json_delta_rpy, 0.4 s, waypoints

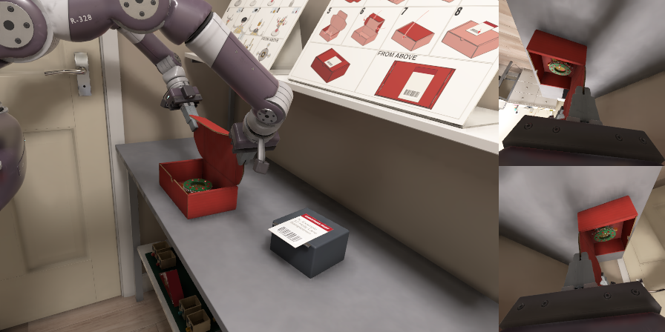R 592 -150 161, 15 66 -74, -98 19 -3, 2. L 591 138 160, 13 -67 -73, 98 18 2, 2. Base. Camera 189 -820 454, 49 79 -37, 86 -51 7

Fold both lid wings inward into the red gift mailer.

{"right": {"position": {"x": -35.4, "y": 20.1, "z": -0.5}, "rotation": {"roll": 2.3, "pitch": -0.8, "yaw": -40.3}, "grip": 0.00}, "left": {"position": {"x": -37.9, "y": -18.3, "z": -2.6}, "rotation": {"roll": -1.4, "pitch": -0.9, "yaw": 39.8}, "grip": 0.00}, "base": {"forward": 0.0, "left": 0.1, "turn_left": 0.0}}
